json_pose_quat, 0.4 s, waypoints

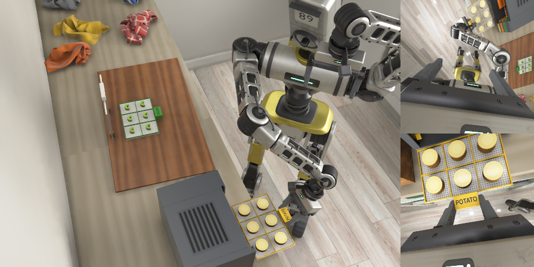R 453 86 71, 34 -39 -86, -73 -68 1, 51. L 331 88 565, 0 0 -100, 0 -100 0, 110. Base. Camera 1175 70 1330, -58 -24 -78, -38 93 0
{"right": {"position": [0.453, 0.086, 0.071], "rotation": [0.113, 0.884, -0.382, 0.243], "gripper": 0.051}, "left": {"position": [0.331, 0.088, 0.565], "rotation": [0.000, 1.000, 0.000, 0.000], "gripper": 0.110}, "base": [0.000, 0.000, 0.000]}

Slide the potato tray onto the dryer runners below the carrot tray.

{"right": {"position": [0.541, -0.002, 0.070], "rotation": [0.113, 0.880, -0.386, 0.254], "gripper": 0.039}, "left": {"position": [0.330, 0.088, 0.565]}}
